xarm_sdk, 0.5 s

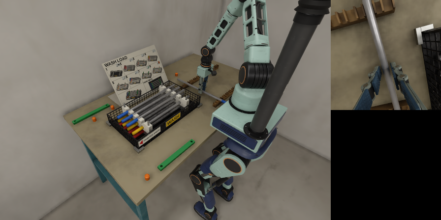R 387 -185 42, 0 0 -100, -1 100 0, 27. Base. Camera -180 715 752, 55 -52 -65, -70 -71 -1
arm.set_servo_cartesian([386.6, -184.9, 42.3, -179.9, 0.1, -179.2])
arm.set_gripper_position(169)
base.move(0.0, 0.0, 0.0)

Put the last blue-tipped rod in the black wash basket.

arm.set_servo_cartesian([386.4, -184.7, 41.8, -179.9, 0.1, -179.2])
arm.set_gripper_position(9)
base.move(0.0, 0.1, 0.0)
